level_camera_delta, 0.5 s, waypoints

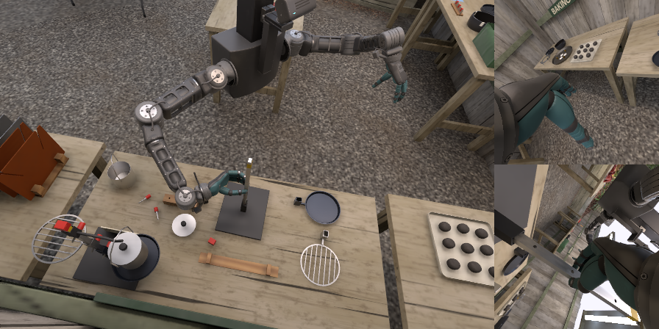R 48 846 434, 98 1 -20, 20 5 98, 14, tips 16 32 124, 21 61 125, 5 61 124, -13 60 121. L 671 736 876, 0 100 0, -64 0 77, 96, tips 15 12 123, 21 -106 124, 4 -106 125, -13 -107 122. Base. Camera 1063, 6 84 54, 100 -7 0

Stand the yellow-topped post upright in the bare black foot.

R500524500500500500486t502523491i499487495m500495498r500497499 L500500500 B500500500
